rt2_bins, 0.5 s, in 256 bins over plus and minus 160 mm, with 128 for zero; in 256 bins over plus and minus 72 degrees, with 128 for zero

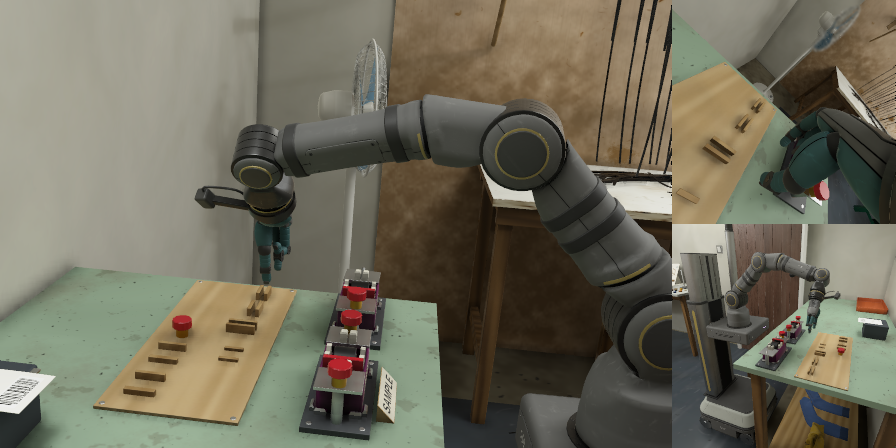R 537 -175 114, 0 0 -100, -14 -99 0, 25, tips 12 13 104, 12 65 105, 6 37 62. Base. Camera 386 771 485, 6 -95 -30, -99 -8 6

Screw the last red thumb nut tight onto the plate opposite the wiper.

0 181 137 124 128 128 198 174 128 128 128 128 128 128 128 128 128 128 128 128
